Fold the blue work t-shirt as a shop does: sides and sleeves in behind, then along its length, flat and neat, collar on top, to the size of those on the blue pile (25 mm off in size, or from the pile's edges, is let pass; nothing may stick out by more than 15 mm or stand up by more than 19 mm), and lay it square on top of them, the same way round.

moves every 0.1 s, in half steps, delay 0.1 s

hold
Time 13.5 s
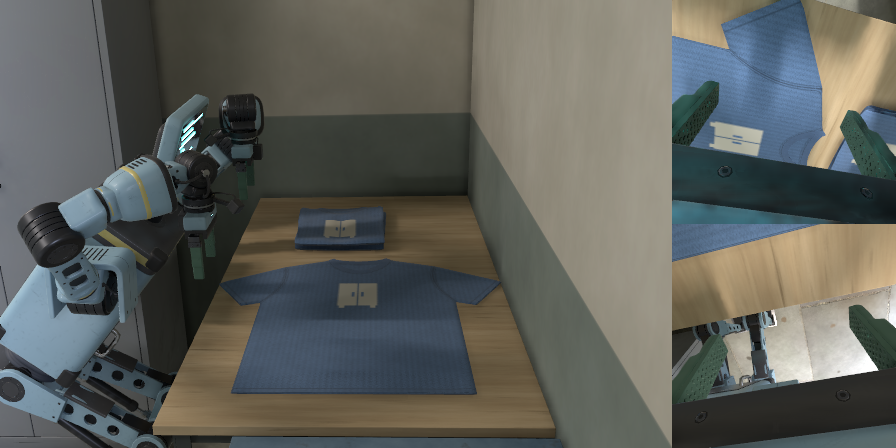C520 R426652612501600500496500400110e363616571 L438639702501600500504500600110e423621769

E500507
E500522
E500535
E500533
hold
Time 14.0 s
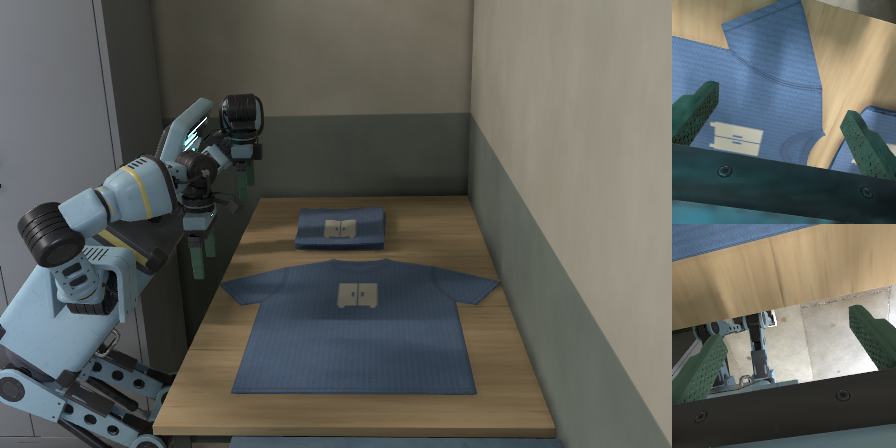C520 R426652612501600500496500400110e363616571 L438639702501600500504500600110e423621769

hold
hold
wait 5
L500502500
R500502500e500494498 Le504500502
Re500490496
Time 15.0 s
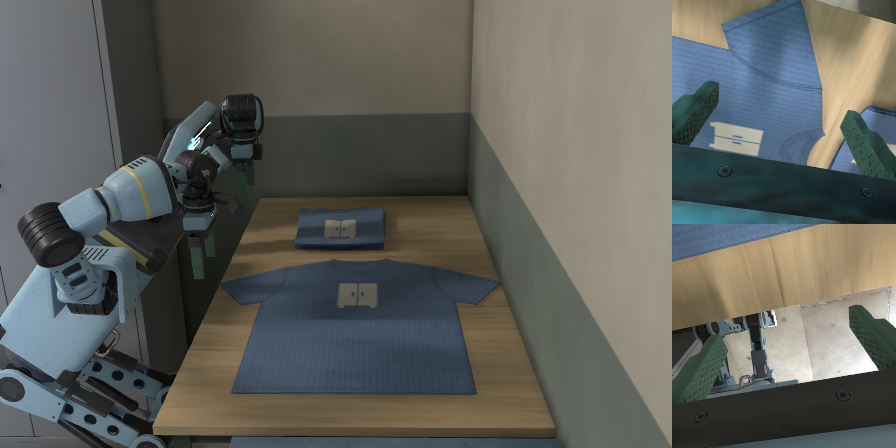C520 R426652612501600500496500400110e363616571 L438639702501600500504500600110e423621769

hold
Re500486496 Le500490506
Re498480496 Le500486508
Re498478496 Le500484508
Re500480496 Le502486508
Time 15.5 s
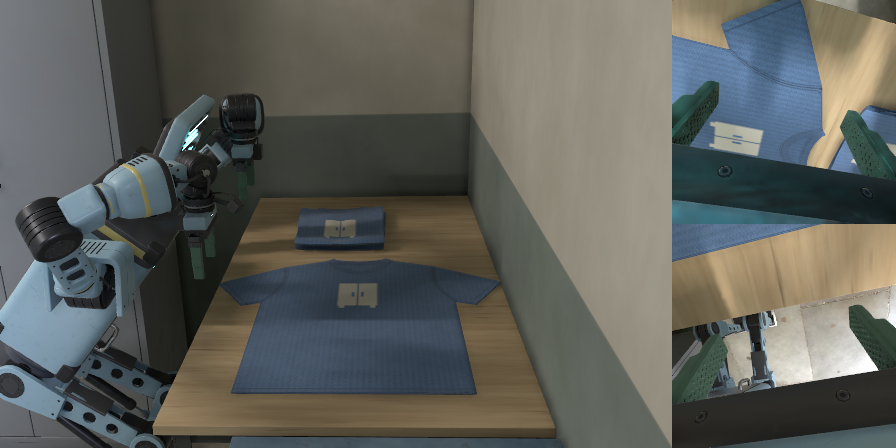C520 R426652612501600500496500400110e363612570 L438638702501600500504500600110e423618770

Re500476494 Le500482508
Re500474494 Le500480508
R500502500e500474494 L500502500e500480510
Re500472494 Le500480510
Re500470494 Le500480508
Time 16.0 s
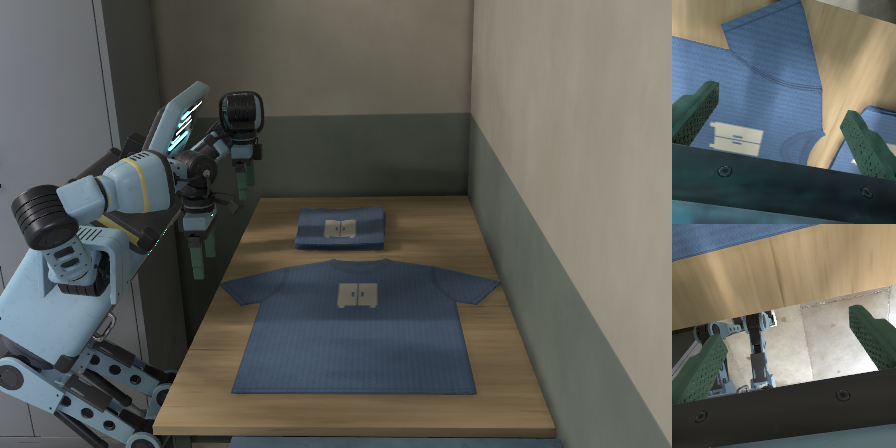C520 R426653613501600500496500400110e363606569 L438639702501600500504500600110e424613772

Re502470496 Le500478508
Re502470496 Le500478508
R500500498e502470496 Le502478508
R500500498e502470496 Le502478508
Re504470496 Le502478506
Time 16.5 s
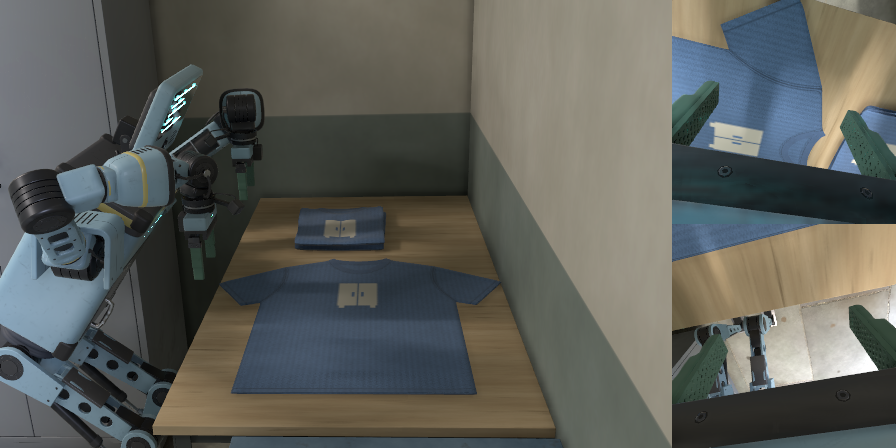C520 R426653612501600500496500400110e363598568 L438639702501600500504500600110e424607775

Re506468496 Le502478506
Re506466498 L500502498e502476506
Re506466498 Le500474506
Re506468498 Le500476506
Re508468498 Le500476506
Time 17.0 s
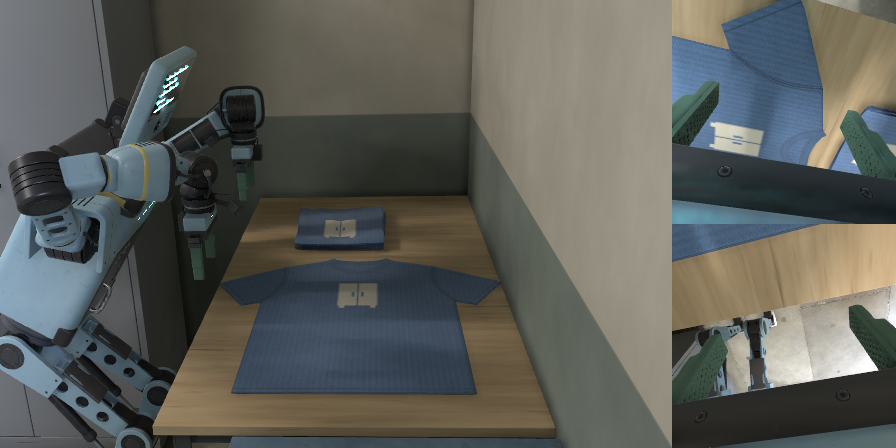C520 R426653612501600500496500400110e364589567 L438639702500600500504500600110e424601776

Re508466500 Le500476506
Re508466500 Le500476504
Re510466500 L498500500e500476504
Re510464502 Le500474504
Re510462504 Le498472502
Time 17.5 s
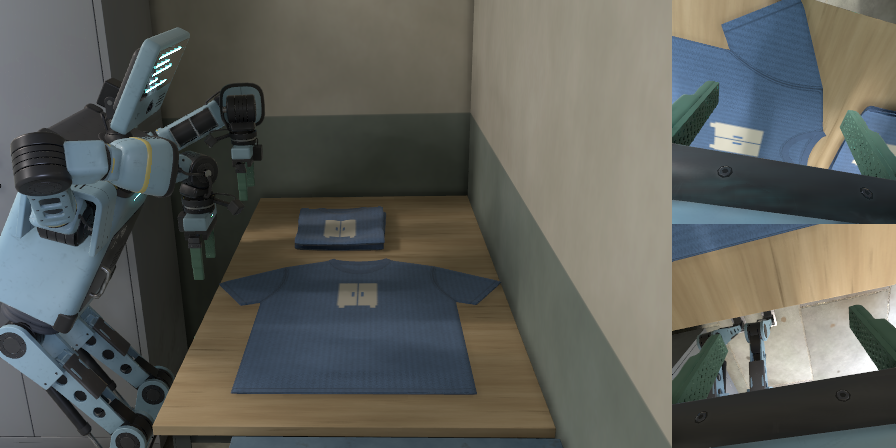C520 R426653613501600500496500400110e366580566 L438639702500600500504500600110e424594778

Re512464504 Le498474502
Re512462504 Le498474502
R500498498e514460505 Le496472500
Re512462506 L500500500e494472500
Re512470506 Le494476498
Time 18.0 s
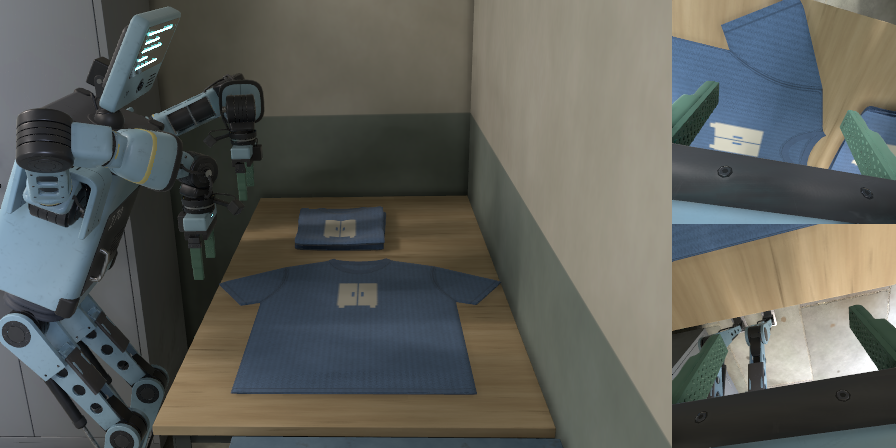C520 R426653612501600500496500400110e370569567 L438639702500600500504500600110e424587778

R500500500e510476506 Le496480498
Re508478506 L500498500e494482498
Re506480506 L500496500e496484498
R500496500e504484504 Le496486498
Re504488504
